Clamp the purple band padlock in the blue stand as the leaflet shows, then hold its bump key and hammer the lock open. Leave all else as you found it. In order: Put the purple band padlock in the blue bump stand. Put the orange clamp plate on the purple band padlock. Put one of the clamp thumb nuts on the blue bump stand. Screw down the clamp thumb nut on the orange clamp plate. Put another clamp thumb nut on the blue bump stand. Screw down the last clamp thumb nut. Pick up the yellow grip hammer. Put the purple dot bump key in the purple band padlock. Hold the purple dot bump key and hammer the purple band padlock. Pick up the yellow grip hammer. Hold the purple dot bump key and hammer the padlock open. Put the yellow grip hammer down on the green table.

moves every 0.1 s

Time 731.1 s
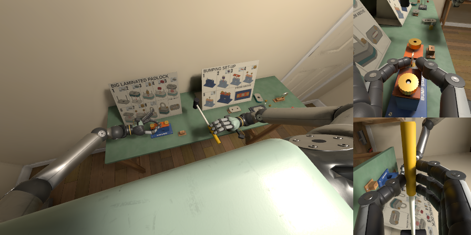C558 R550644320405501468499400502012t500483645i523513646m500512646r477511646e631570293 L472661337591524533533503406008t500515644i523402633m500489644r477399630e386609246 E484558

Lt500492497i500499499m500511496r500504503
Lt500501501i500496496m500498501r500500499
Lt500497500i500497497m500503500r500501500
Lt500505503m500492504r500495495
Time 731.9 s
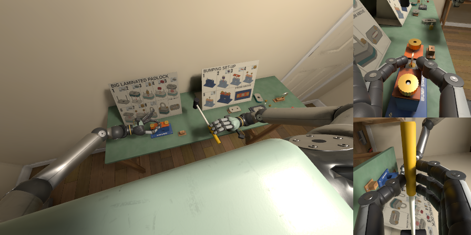C558 R550644320405501468499400502012t500483645i523513646m500512646r477511646e631570293 L471661337591524533534503406012t500516645i523404635m500486647r477399631e386609246 E484558

Lt500501500
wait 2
Lt500496500i500494494m500504500
Lt500495500m500506500
Lt500495500
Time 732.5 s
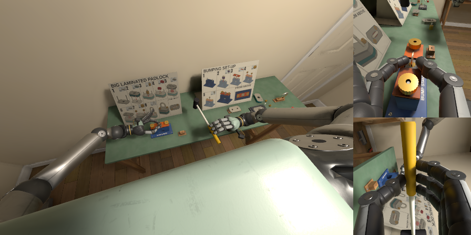C558 R550644320405501468499400502012t500483645i523513646m500512646r477511646e631570293 L471661337591524533533503406007t500514645i523403634m500489647r477397629e386609246 E484558

Lt500494500m500506500
Lt500494500m500505500
Lt500496499m500502499
Lt500495497i500496496m500510495r500501501
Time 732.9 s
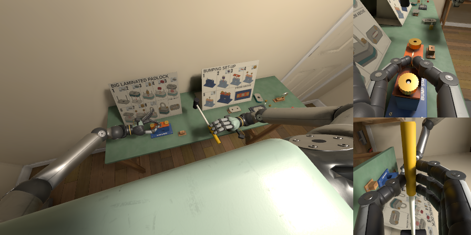C558 R550644320405501468499400502012t500483645i523513646m500512646r477511646e631570293 L471661337591524533533503406000t500509645i523402633m500492648r477397629e386609246 E484558

Lt500487493i500499499m500522487r500503503
Lt500480488i500502501m500532479r500507506
Lt500480488i500504503m500532479r500508506
Li500504503m500532479r500507506
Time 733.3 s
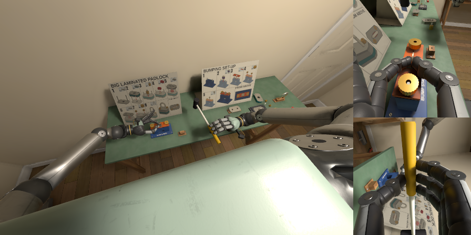C558 R550644320405501468499400502012t500483645i523513646m500512646r477511646e631570293 L472661337591524533533503406000t500507644i523407637m500494646r477403634e386609245 E484558

Li500502502r500506505
Li500501501r500507504
R496499496 Lr500505503
R488498492502500501500
